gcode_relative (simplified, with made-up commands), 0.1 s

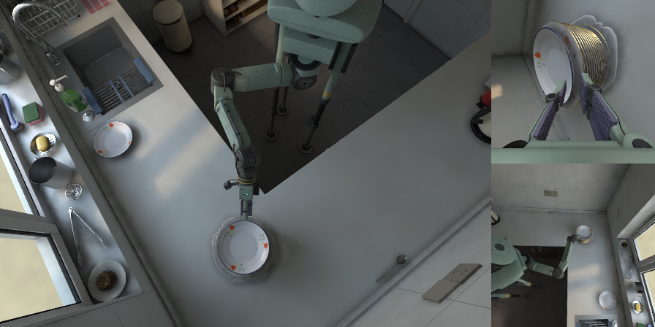R 886 1 972, 67 22 -71, -67 -22 -70, 23. Base. Camera 1016 107 2053, -28 -16 -95, -38 92 -5

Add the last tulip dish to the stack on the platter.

G91 G1 X-13.8 Y-13.8 Z2.2 A-0.1 B0.1 C-1.0 S18.5
